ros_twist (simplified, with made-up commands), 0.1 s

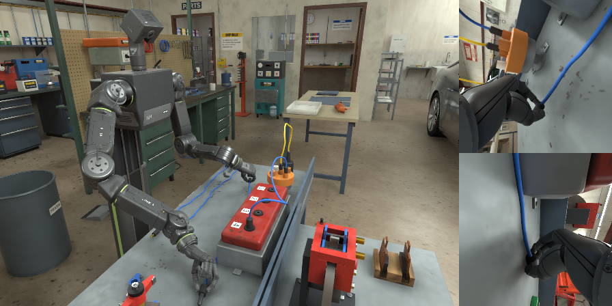R 573 -473 14, 26 -69 -67, 96 24 13, 19, tips 13 23 105, 20 55 105, 5 54 105, -8 34 56, -18 32 50. L 487 177 37, -8 47 -88, -96 -26 -5, 4, tips 13 -28 104, 13 -52 105, 5 -38 53, -9 -36 47, -18 -35 43. Base. Camera 892 -1021 647, -37 86 -35, 92 38 -2

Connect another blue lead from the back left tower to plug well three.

right_twist: {linear: {x: 0.000, y: 0.000, z: 0.000}, angular: {x: 0.00, y: 0.00, z: 0.00}}
right_gripper: {position: 0.013}
right_thumb: {thumb_x: 0.000, thumb_y: -0.016, thumb_z: 0.001}
right_index: {index_x: 0.000, index_y: -0.012, index_z: 0.000}
right_middle: {middle_x: 0.000, middle_y: 0.013, middle_z: -0.004}
right_ring: {ring_x: 0.000, ring_y: 0.000, ring_z: 0.000}
right_little: {little_x: 0.000, little_y: 0.000, little_z: 0.000}
left_twist: {linear: {x: 0.000, y: 0.000, z: 0.000}, angular: {x: 0.00, y: 0.00, z: 0.00}}
left_gripper: {position: 0.000}
left_thumb: {thumb_x: 0.000, thumb_y: 0.000, thumb_z: 0.000}
left_index: {index_x: 0.000, index_y: 0.000, index_z: 0.000}
left_middle: {middle_x: 0.000, middle_y: 0.000, middle_z: 0.000}
left_ring: {ring_x: 0.000, ring_y: 0.000, ring_z: 0.000}
left_little: {little_x: 0.000, little_y: 0.000, little_z: 0.000}
cmd_vel: {linear: {x: 0.000, y: 0.000}, angular: {z: 0.00}}
